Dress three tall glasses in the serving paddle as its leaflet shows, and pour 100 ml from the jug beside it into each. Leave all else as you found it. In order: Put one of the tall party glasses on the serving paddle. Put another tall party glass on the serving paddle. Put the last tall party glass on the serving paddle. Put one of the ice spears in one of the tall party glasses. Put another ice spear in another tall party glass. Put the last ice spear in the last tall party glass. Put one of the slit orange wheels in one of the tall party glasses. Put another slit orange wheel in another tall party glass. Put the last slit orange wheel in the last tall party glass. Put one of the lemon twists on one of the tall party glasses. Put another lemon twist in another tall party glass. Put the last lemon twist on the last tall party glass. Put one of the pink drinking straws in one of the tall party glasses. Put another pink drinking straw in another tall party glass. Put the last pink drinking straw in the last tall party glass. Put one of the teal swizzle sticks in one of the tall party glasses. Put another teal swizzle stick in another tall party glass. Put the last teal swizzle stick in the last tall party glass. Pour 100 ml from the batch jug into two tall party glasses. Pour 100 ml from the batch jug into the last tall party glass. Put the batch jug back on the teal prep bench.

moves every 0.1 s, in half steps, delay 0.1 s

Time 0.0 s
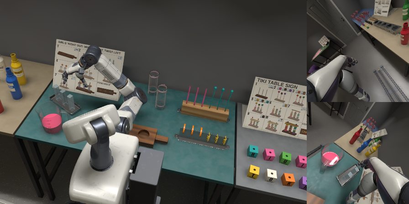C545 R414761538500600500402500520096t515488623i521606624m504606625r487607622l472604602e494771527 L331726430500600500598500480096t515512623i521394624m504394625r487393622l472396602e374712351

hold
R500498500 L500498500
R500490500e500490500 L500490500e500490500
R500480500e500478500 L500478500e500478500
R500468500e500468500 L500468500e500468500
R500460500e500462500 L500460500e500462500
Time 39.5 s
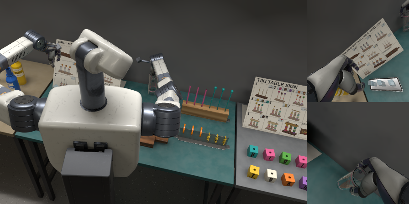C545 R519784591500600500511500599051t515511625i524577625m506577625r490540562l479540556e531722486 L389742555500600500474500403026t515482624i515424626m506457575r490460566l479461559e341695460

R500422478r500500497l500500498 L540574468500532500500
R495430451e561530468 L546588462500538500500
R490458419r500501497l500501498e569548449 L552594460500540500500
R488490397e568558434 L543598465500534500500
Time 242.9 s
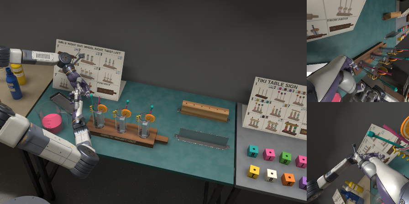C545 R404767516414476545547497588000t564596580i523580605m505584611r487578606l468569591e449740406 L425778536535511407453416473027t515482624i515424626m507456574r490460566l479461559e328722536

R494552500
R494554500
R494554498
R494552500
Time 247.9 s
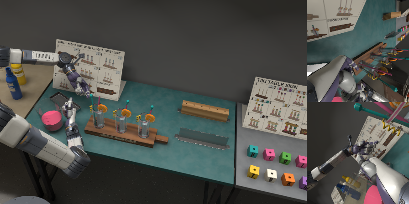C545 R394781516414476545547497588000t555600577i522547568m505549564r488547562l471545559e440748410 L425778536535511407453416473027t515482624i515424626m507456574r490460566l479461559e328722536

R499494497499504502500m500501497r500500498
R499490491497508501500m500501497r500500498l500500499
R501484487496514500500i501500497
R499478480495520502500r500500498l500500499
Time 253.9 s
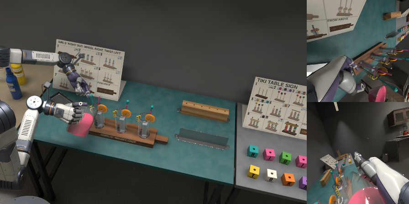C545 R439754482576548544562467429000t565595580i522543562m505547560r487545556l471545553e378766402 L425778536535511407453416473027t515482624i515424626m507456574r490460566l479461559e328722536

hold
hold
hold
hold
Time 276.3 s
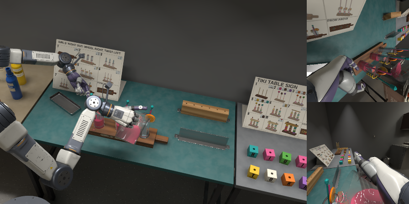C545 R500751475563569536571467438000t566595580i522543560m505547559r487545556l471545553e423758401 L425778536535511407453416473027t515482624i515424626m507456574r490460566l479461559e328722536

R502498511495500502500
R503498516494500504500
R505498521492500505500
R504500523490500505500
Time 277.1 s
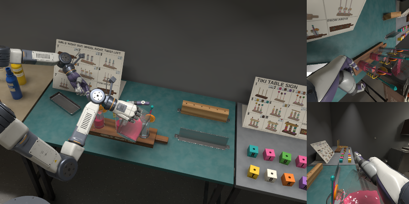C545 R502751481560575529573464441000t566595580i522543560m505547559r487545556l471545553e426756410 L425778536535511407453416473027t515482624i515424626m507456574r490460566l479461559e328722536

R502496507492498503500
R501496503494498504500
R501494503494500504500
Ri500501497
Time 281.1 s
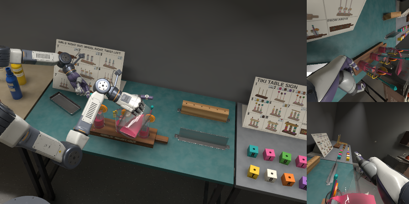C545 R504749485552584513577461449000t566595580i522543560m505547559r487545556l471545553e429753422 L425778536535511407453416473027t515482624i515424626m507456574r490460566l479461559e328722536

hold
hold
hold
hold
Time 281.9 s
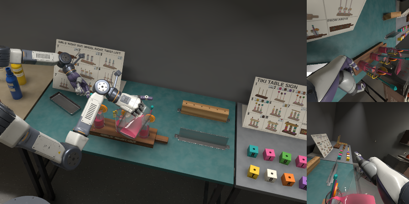C545 R504750485553583516576461448000t566595580i522543560m505547559r487545556l471545553e429753421 L425778536535511407453416473027t515482624i515424626m507456574r490460566l479461559e328722536

R494500483513500494500
R494496483510500497500
R494494483505500498500
R496492483
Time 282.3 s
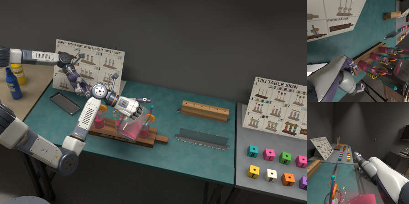C545 R502749482556580522575463445000t566595580i522543560m505547559r487545556l471545553e426756416 L425778536535511407453416473027t515482624i515424626m507456574r490460566l479461559e328722536

R496494483
R497494486
R497494490
R498494493
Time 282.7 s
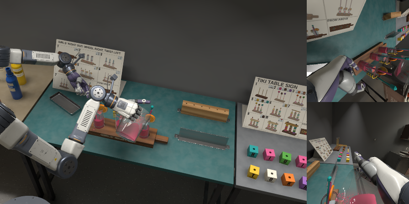C545 R502748479557579523575463445000t566595580i522543560m505547559r487545556l471545553e426756413 L425778536535511407453416473027t515482624i515424626m507456574r490460566l479461559e328722536

hold
hold
hold
hold
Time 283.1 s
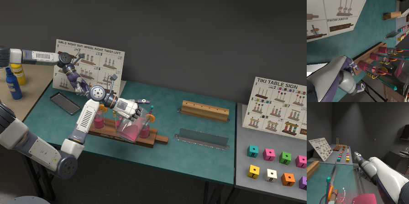C545 R502748478557579523575463445000t566595580i522543560m505547559r487545556l471545553e426756412 L425778536535511407453416473027t515482624i515424626m507456574r490460566l479461559e328722536

hold
hold
hold
hold
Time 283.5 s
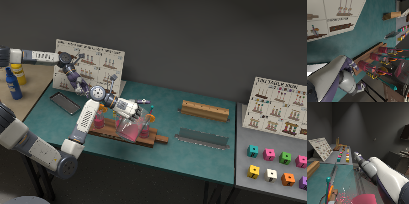C545 R502748478557579523575463445000t566595580i522543560m505547559r487545556l471545553e426756412 L425778536535511407453416473027t515482624i515424626m507456574r490460566l479461559e328722536

R497500497503500499500
R495502492505500498500
R494504483510500495500
R493506474515500493500
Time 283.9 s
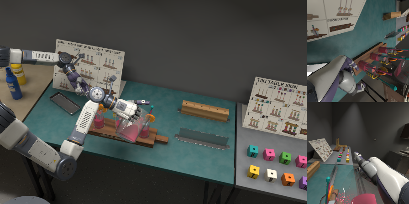C545 R501748477558578525574463444000t566595580i522543560m505547559r487545556l471545553e425757411 L425778536535511407453416473027t515482624i515424626m507456574r490460566l479461559e328722536

R489510466523500490500
R486514458528500487500
R484516451531500486500
R482518451534500485500
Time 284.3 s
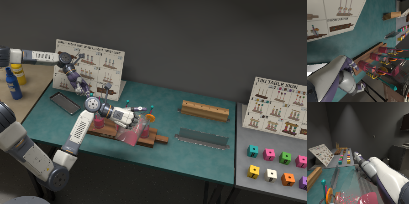C545 R499750471563568537571467438000t566595580i522543560m505547559r487545556l471545553e419760401 L425778536535511407453416473027t515482624i515424626m507456574r490460566l479461559e328722536

R477518455535498486500
R471518463535494487500
R460518476531488492500
R451516488527484495500
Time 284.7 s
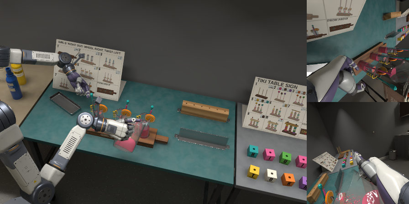C545 R495753463568551553571476433000t566595580i522543560m505547559r487545556l471545553e409762386 L425778536535511407453416473027t515482624i515424626m507456574r490460566l479461559e328722536

R438516504523476500500
R432514517521472501500e469484441
R424512527518466505500e474482443
R421512532517464506500e479482447
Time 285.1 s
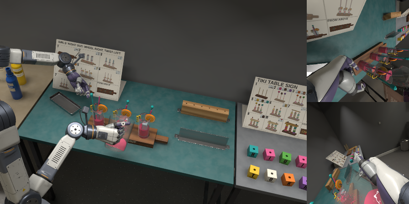C545 R482756465557540571581486443000t566595580i522543560m505547559r487545556l471545553e400760374 L425778536535511407453416473027t515482624i515424626m507456574r490460566l479461559e328722536

R418514535517462506500
R420512536517464506500
R418514535517462506500
R420512536517462506500r500501498
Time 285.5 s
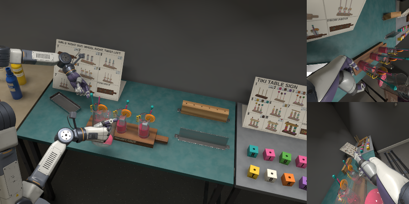C545 R465759473535533587593495464000t566595580i522543560m505547559r487545556l471545553e396757365 L425778536535511407453416473027t515482624i515424626m507456574r490460566l479461559e328722536

R419514533517462506500
R420514536516462508500
R420514536516462508500e486492486
R419514538517462506500e482498495
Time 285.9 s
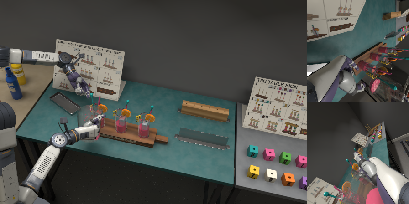C545 R450761479513524596599502486000t566595580i522543560m505547559r487545556l471545553e394754359 L425778536535511407453416473027t515482624i515424626m507456574r490460566l479461559e328722536

R420514536517464506500m501501497
R419514538517462506500
R419514538517462506500
R421514539517462506500m500501497
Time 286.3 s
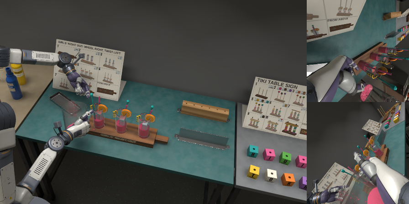C545 R430763488484511598599506516000t566595580i522543560m505547559r487545556l471545553e390754359 L425778536535511407453416473027t515482624i515424626m507456574r490460566l479461559e328722536

R421514540515464506500
R421514540515464506500
R421514540516462508500
R422514541516462508500e502518539
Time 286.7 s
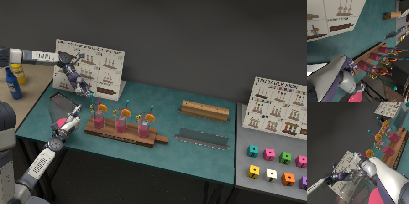C545 R413766496460500592591507540000t566595580i522543560m505546559r487545556l471545553e386757364 L425778536535511407453416473027t515482624i515424626m507456574r490460566l479461559e328722536

R426516543515462506500e516520542
R435520542513462505500e529520547
R450526541509462504500e545518551
R462530543507462505500e557516558
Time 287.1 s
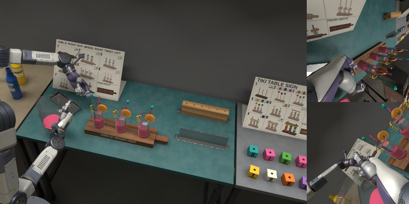C545 R398769504437488577577505564000t566595580i522543560m505546559r487545556l471545553e387761373 L425778536535511407453416473027t515482624i515424626m507456574r490460566l479461559e328722536

R477538543506460502500e567512566
R488542543502460501500e570510574
R498544540500464500500e566504574
R502542535498470499500
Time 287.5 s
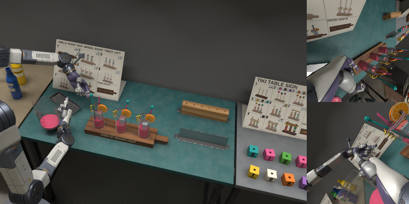C545 R392777511419485557557504582000t566595580i522543560m505546559r487545556l471545553e398764386 L425778536535511407453416473027t515482624i515424626m507456574r490460566l479461559e328722536

R503538525498476499500
R502532518500482500500
R500524511500488500500
R500518506r500501498
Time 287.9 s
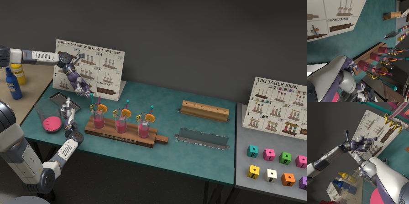C545 R392784516411484543543504590000t566595580i522543560m505546559r487545556l471545553e406764398 L425778536535511407453416473027t515482624i515424626m507456574r490460566l479461559e328722536

R501512503498498499500
R499508502
hold
hold
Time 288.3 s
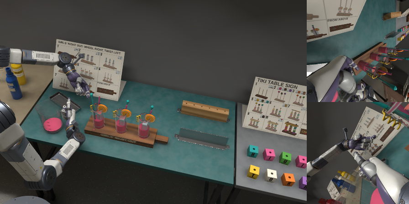C545 R392787516411485542542504591000t566595580i522543560m505546559r487545556l471545553e407764401 L425778536535511407453416473027t515482624i515424626m507456574r490460566l479461559e328722536

hold
R501502498
R501506498
R500510500
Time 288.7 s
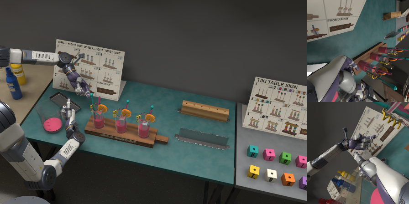C545 R392787516411485542542504591000t566595580i522543560m505546559r487545556l471545553e407764401 L425778536535511407453416473027t515482624i515424626m507456574r490460566l479461559e328722536

R500512500
R500512500
R500512500
R498498499
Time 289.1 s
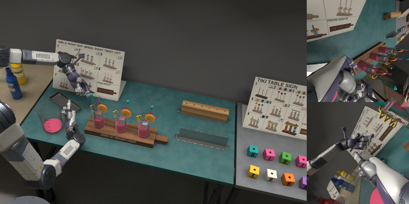C545 R392789516411485542542504591000t566595579i522543560m505546559r487544556l471545553e406764403 L425778536535511407453416473027t515482624i515424626m507456574r490460566l479461559e328722536

R498498499
Ri501501497
R501500503
hold
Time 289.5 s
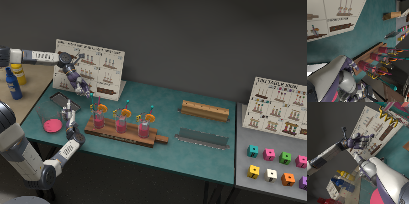C545 R392789516411485542542504591000t566595579i522543560m505546559r487544555l471545553e406764402 L425778536535511407453416473027t515482624i515424626m507456574r490460566l479461559e328722536

hold
Ri501500499m500500499r500500499
Ri500501514m500499515r501499514l500499510
Ri500518536m500515541r500514540l499510531
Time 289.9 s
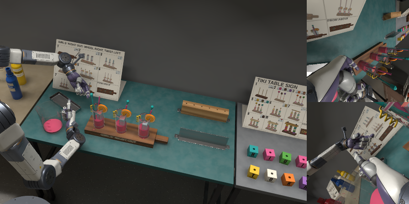C545 R392789516411485542542504591000t566595579i522543560m505546559r487544556l471545553e406764402 L425778536535511407453416473027t515482624i515424626m507456574r490460566l479461559e328722536

Ri501532541m500535549r499533547l498520534
Ri501534529m500537535l497525526
Rm500522512r499522512
Ri500511502m500511503r500509503
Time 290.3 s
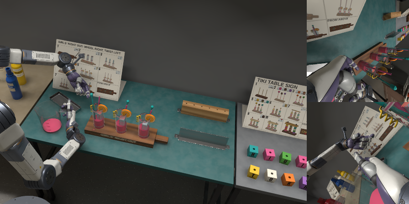C545 R392789516411485542542504591000t565595580i523574604m505578610r487573604l469564590e406764402 L425778536535511407453416473027t515482624i515424626m507456574r490460566l479461559e328722536

Rm500505501
Rl500501500
hold
R503500499
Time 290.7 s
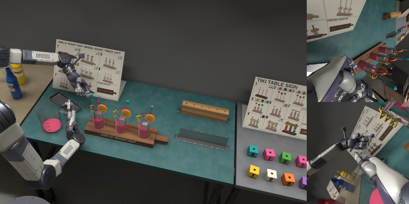C545 R392789516411485542542504591000t565595580i523581605m505584611r487579606l468568591e406764402 L425778536535511407453416473027t515482624i515424626m507456574r490460566l479461559e328722536

hold
R504500500
R504500501
R506500502
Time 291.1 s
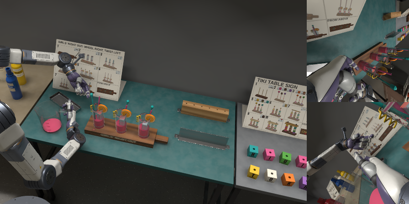C545 R393789516411485542542504591000t565595580i523581604m505584611r487579606l468569591e406764402 L425778536535511407453416473027t515482624i515424626m507456574r490460566l479461559e328722536

R504500501
R504500500
R504500500
R504500500
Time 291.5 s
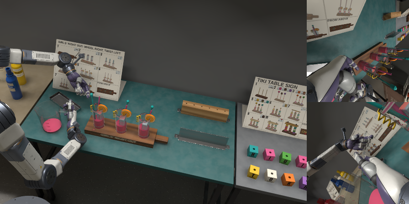C545 R394789516411485542542504591000t565595580i523581604m505584611r487579606l468569591e407764403 L425778536535511407453416473027t515482624i515424626m507456574r490460566l479461559e328722536

R504500500503500499500
hold
R502500501500500500500
R506498500
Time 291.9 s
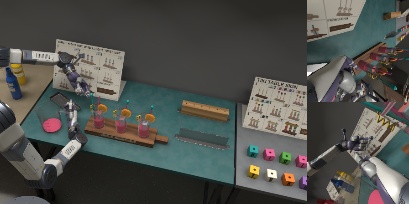C545 R395789516411485542542503591000t565595580i523581604m505584611r487579606l468569591e407764403 L425778536535511407453416473027t515482624i515424626m507456574r490460566l479461559e328722536

R519494501
R530486499
R530468499
R523448500
